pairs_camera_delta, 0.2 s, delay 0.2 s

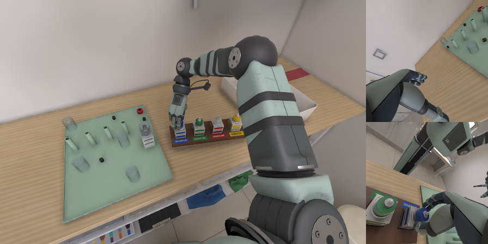R -12 2 659, 0 66 75, -35 70 -62, 35, tips 13 15 104, 20 63 105, 5 64 105, -9 34 55. L -493 199 350, 0 66 75, 54 63 -56, 81, tips 13 10 103, 18 -89 104, 3 -89 105, -11 -90 102. Base. Head -33 48. Camera 599, 0 -66 -75

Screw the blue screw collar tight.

R: position x=-1 y=+1 z=+0 rotation rx=+0.4 ry=+0.4 rz=+0.4 grip=-12 thumb thumb_x=+0 thumb_y=+6 thumb_z=+0 index index_x=+0 index_y=-6 index_z=+0 middle middle_x=+0 middle_y=-7 middle_z=+0 ring ring_x=+0 ring_y=+0 ring_z=+0 | L: position x=-1 y=+0 z=+0 rotation rx=+0.0 ry=+0.1 rz=-0.1 | base forward=+0 left=+0 turn_left=+0.0
